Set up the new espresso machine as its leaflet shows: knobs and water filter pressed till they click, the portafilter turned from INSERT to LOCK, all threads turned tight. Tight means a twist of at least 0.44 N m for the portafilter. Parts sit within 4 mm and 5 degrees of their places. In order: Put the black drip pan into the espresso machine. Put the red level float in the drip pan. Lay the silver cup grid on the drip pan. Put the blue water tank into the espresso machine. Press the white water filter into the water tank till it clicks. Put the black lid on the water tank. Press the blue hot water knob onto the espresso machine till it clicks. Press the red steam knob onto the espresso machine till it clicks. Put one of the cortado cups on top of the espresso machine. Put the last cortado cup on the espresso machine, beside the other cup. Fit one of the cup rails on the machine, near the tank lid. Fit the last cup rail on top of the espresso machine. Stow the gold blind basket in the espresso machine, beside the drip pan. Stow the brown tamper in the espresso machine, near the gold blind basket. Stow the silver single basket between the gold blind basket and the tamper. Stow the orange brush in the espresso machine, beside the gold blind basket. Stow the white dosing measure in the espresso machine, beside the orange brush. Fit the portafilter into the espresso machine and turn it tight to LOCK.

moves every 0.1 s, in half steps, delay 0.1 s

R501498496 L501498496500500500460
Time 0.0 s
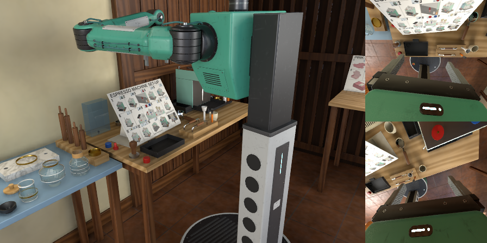C520 R540555692501600499575500566110e631512677 L466555611501600499575500566110e409514538

L497526490500498500460
L491568479500496500460
L485600472500494500478
L486608470502494500500
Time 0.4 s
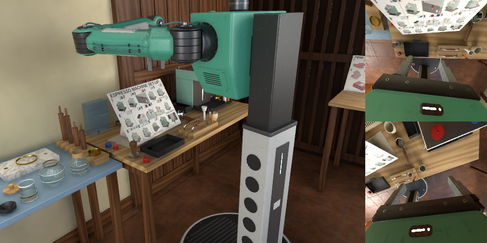C520 R540555692501600499575500566110e631512677 L465564609501600499574500567065e408517536

L488608470502492500500
L488606470502492500500
L488604470500494500500
L488606468500494500500
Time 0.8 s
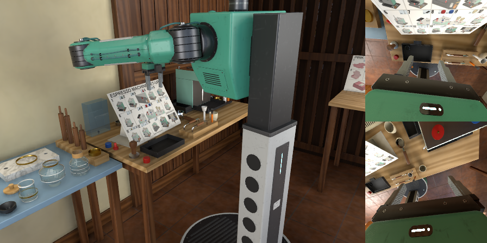C520 R540555692501600499575500566110e631512677 L462590602501600500570500571065e406533527

L488606470500494500500e500546470
L486608470502492500500
L488608470502492500500
L488606470502494500500
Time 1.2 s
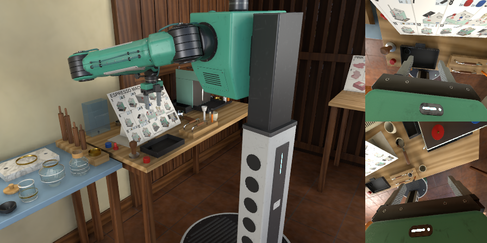C520 R540555692501600499575500566110e631512677 L459610597500600500567500574065e406540522

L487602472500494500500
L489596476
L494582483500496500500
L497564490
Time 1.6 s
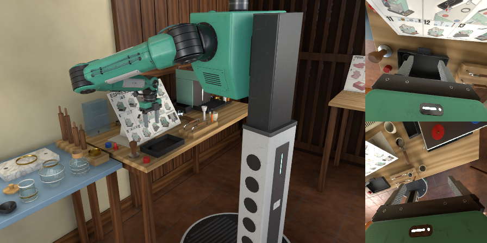C520 R540555692501600499575500566110e631512677 L457631591501600499564500577065e408550517

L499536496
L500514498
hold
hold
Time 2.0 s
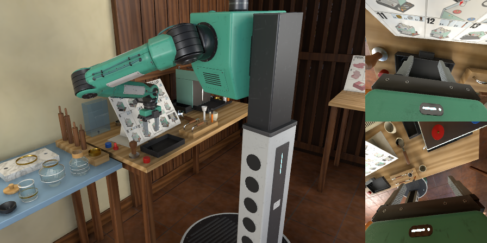C520 R540555692501600499575500566110e631512677 L457638591501600500564500577065e409554516

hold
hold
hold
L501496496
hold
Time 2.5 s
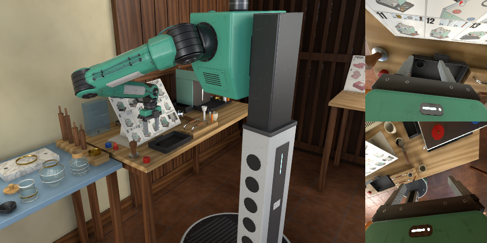C520 R540555692501600499575500566110e631512677 L457638591501600500564500577065e409554516

hold
hold
L521486523
L541474546502498502500
L544478552
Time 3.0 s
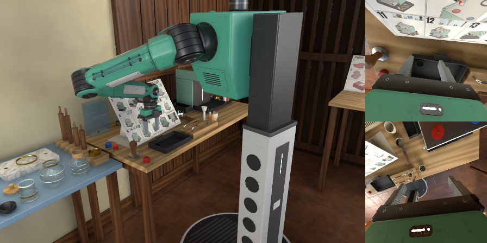C520 R540555692501600499575500566110e631512677 L458637592501600500563500577065e409554518

L533494541
L519514523
R499496496 L507524507
L502518496
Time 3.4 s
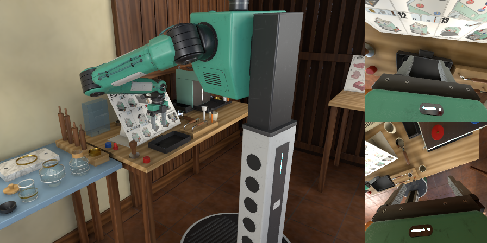C520 R540555692501600499575500566110e631512677 L465636601499600500563500578065e413556528

L501506496
hold
hold
L500518498
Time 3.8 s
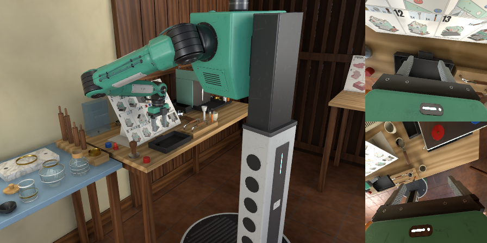C520 R540555692501600499575500566110e631512677 L466638601500600500563500578065e413558528

L500538498
L500548498
L498546498
L498538498
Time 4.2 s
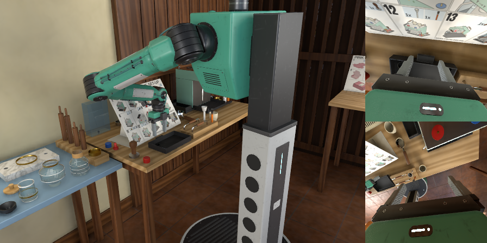C520 R540555692501600499575500566110e631512677 L466646601500600500563500578065e415561529

L500530498
L500524498
L500520498
hold
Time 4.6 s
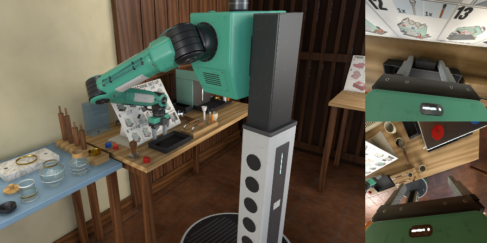C520 R540555692501600499575500566110e631512677 L466653601500600500563500578065e417565529

L500502498
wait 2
L500498498500500500460
L500498498500500500460
L500500498502500500460
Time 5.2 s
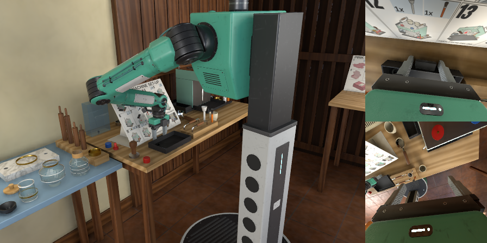C520 R540555692501600499575500566110e631512677 L466654601500600500563500578050e417565529

L500500498502500500490
L500500498500500500490
L500500498500500500490
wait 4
L499476496
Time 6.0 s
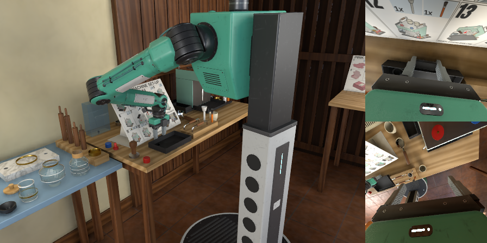C520 R540555692501600499575500566110e631512677 L466654601499600500563500578049e417565529

L499450496
L501422496500490498500
L503408494500478498500
L504416486500458500500
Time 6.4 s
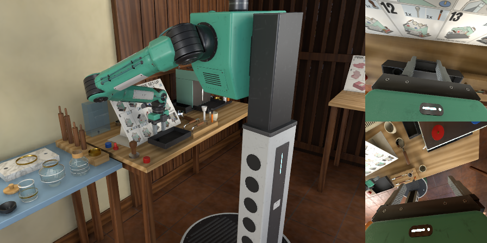C520 R540555692501600499575500566110e631512677 L466645601500600501561500579049e415561528

L507434481500442500500
L509458475500434498500
L512472473500432498500
L513484474500432500500
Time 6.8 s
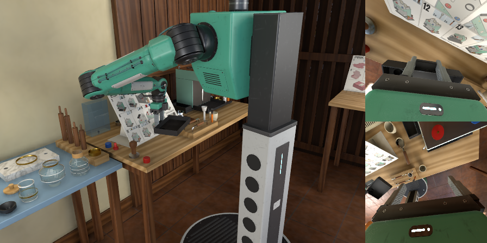C520 R540555692501600499575500566110e631512677 L467631598499600501527499596049e412558524

L513492475500432500500e504516486
L515498474500432498500e504518484
L515498474500434498500
L516502472500434498500
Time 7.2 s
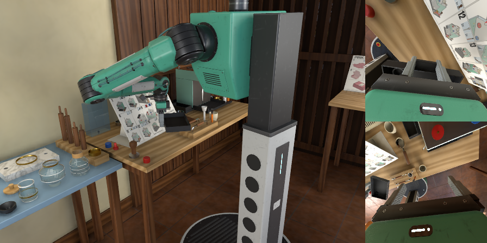C520 R540555692501600499575500566110e631512677 L470629593499600500477499597049e413562520

L516504472500434498500
L515504474500434498500
L515502474500432500500
L515502474500432500500
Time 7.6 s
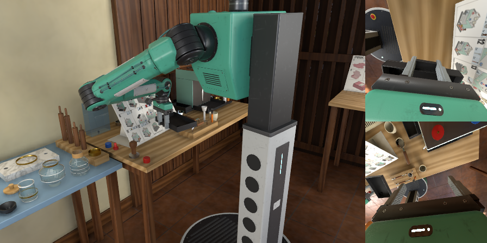C520 R540555692501600499575500566110e631512677 L473630588500600500434500575049e415568516

L515504474502434500500
L516504472502434498500
L516504472500432498500
L515506474500432498500
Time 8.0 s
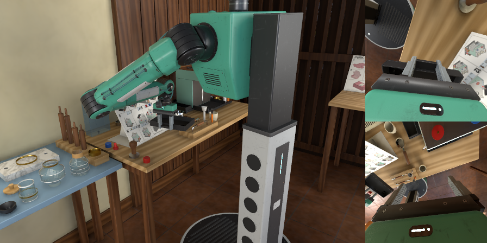C520 R540555692501600499575500566110e631512677 L476631583500600499406500535049e418574511

L515510476502432500500
L515514476500434500500
L515518478500434500500
L515524480502432500500
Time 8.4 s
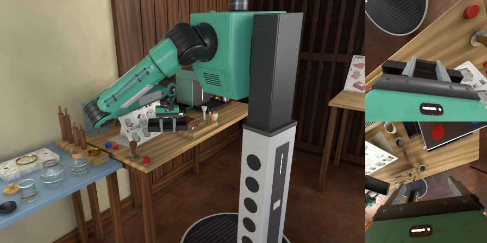C520 R540555692501600499575500566110e631512677 L480633577500600499402500480049e423582504

L512532481502432500500
L512544485502434500500
L509556491502438500500
L506556497502452500500
